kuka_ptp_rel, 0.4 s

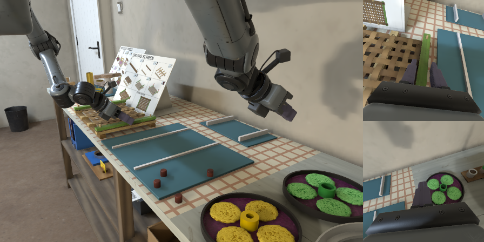R joints 89 69 -123 106 -4 -37 -74, 599 -395 210, 82 -7 -57, -8 -100 0, 0. L joints 28 49 -102 113 63 -54 -134, 395 214 51, 77 5 -63, 7 -100 0, 36. Torso joints 512. Base. Camera 50 -813 418, 48 81 -33, 86 -50 0

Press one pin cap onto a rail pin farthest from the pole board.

R: PTP_REL {A1 0.02, A2 0.02, A3 0.00, A4 -0.06, A5 0.00, A6 0.06, A7 -0.03}
L: PTP_REL {A1 1.52, A2 -2.57, A3 -1.46, A4 3.79, A5 3.73, A6 -1.06, A7 -7.62}
